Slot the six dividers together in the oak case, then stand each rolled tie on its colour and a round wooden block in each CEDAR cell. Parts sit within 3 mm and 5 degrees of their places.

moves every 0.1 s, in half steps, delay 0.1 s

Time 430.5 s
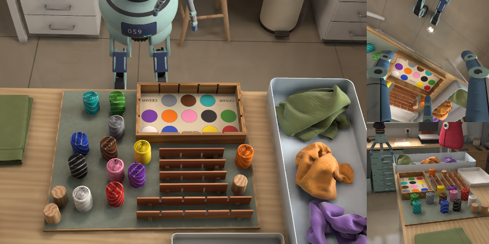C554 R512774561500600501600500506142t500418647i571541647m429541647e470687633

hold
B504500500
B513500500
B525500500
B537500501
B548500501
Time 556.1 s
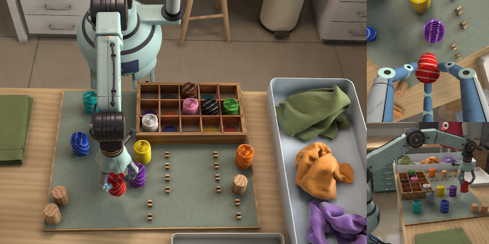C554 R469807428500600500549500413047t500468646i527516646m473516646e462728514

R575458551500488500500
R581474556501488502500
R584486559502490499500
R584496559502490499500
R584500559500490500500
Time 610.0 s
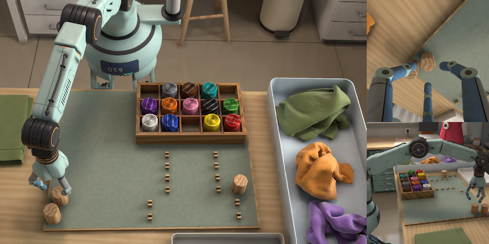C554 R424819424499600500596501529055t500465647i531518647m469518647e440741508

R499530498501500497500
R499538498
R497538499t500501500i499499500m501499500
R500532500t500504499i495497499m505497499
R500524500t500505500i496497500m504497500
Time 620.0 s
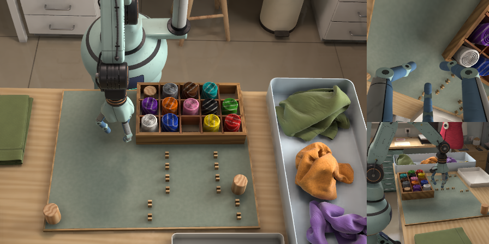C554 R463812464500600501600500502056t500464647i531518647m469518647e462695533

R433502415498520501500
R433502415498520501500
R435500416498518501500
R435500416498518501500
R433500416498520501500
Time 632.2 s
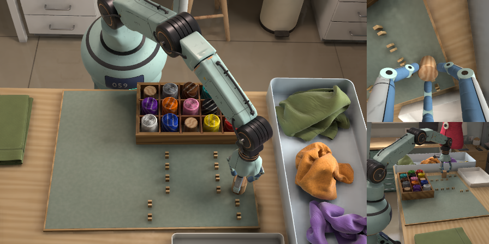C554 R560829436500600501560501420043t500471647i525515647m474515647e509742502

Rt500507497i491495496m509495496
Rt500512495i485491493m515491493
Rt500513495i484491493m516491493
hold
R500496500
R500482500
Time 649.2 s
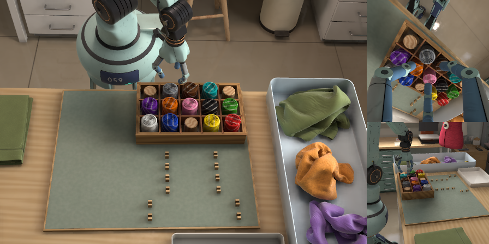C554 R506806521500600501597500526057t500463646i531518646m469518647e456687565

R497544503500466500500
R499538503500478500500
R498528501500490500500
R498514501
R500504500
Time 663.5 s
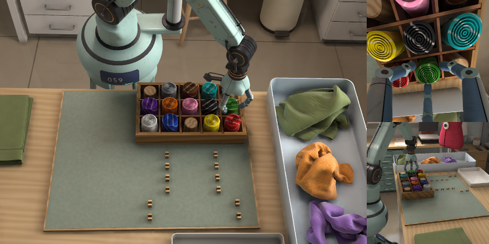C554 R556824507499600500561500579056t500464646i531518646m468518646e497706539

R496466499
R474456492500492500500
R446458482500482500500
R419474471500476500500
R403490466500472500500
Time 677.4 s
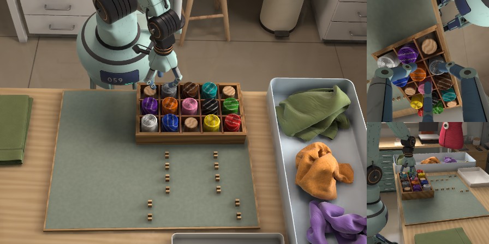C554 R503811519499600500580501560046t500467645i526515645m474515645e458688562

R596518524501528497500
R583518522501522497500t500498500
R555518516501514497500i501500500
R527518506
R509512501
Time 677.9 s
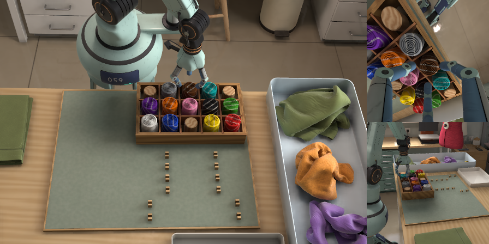C554 R521816524499600500589501545056t500463647i531518647m469518647e469691555

hold
R500500500
hold
hold
R502516499
R502534499
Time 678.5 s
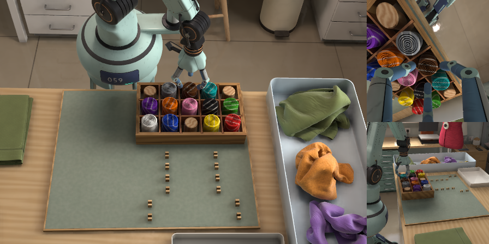C554 R521817524500600500589500545057t500463647i531518647m469518647e470691554

R502536499
R500528500t500505500i495497500m505497500
R499518503
R500508500t500505500
R500502500t500501500i499500500m502499500
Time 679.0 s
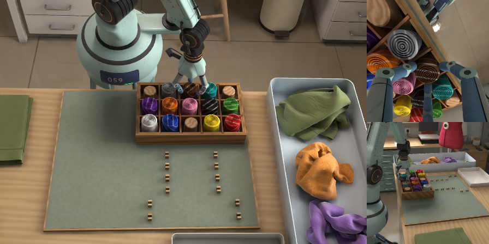C554 R522824524500600500589500545050t500467647i528516647m472516647e475693550

Rt500506498i493496497m508496497
Rt500511497i487492495m514492495
Rt500514495i483490493m518489492
Rm517490493
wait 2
R500496500
R500492500
hold
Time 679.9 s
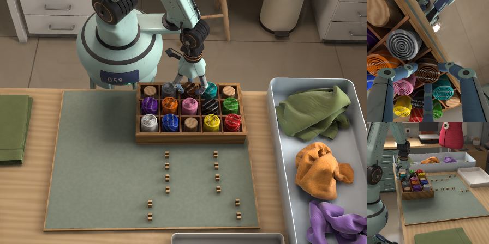C554 R521824524500600500589500545046t500468646i527515646m474516646e474693551

hold
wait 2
Rm515489493
hold
hold
R497504499
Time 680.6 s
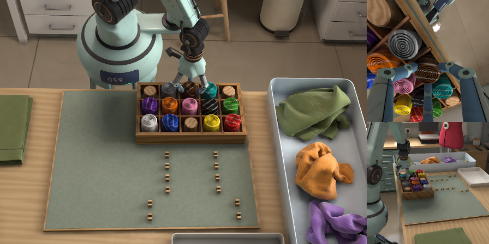C554 R521823524500600500589500545046t500468646i527515646m473515646e474693551

R495508497t500510497i488493496m512492496
Rt500503499i496498499m504497499
R499500498t500499500i501501500m499501500
Rt500497500i503501500m497502500
Rt500497500i503501500
Ri502501500
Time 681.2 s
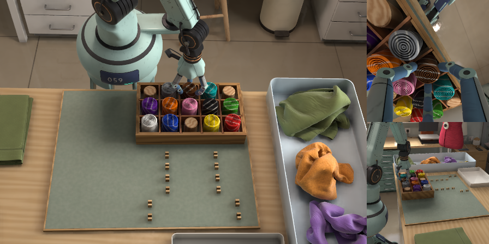C554 R521824523500600500589500545052t500465646i529517646m471517647e474693550

Rt500499500m498501500
Ri501501500
Ri501501500
Rt500499500i501501500
Rm499500500
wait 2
R498484501
R498464501
R491440499
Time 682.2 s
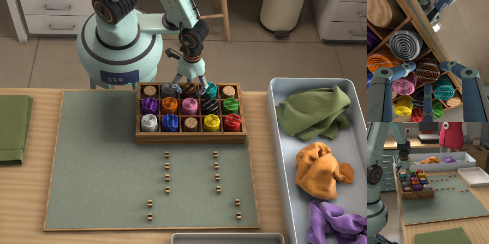C554 R521822523500600500589500545057t500463646i531518646m468518647e472692553

R477426495500498500500t500494500i506503500m495503500
R451428486t500489500i510506500m490506500
R429438481
R410456476
R401474473
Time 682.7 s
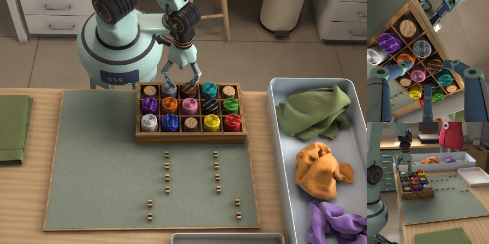C554 R509804520501600500589499546076t500454646i540523646m460523647e455687566

R397490472t500499500
R397498472499498503500
R397500472i501500500
R396500470
R394502471
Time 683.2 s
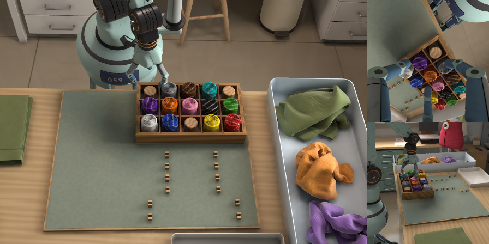C554 R481801512501600500588499547079t500452646i541524646m459524647e452686577

R394502471
R397502472
R403502474
R424504478499498504500
R449504485
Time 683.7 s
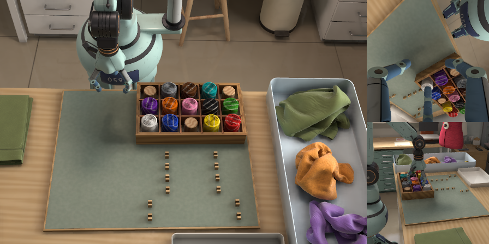C554 R454801505501600500588499547079t500452646i541524646m459524647e458686574

R472504492
R491502499
hold
hold
hold
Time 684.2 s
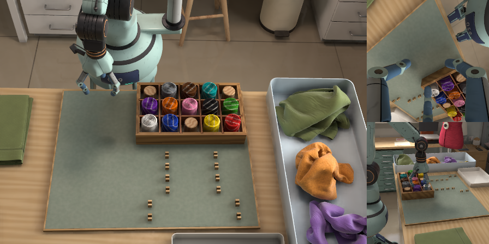C554 R449802504500600500588500548079t500452646i541524646m459524647e458687573

hold
hold
hold
hold
hold
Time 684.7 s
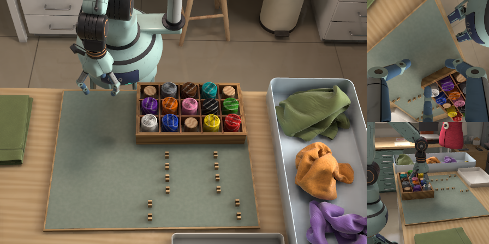C554 R449802504500600500588500548079t500452646i541524646m459524647e458687573

hold
hold
hold
hold
hold
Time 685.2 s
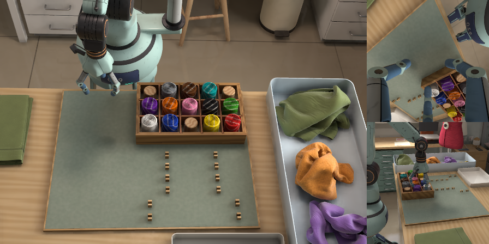C554 R449802504500600500588500548079t500452646i541524646m459524647e458687573

done
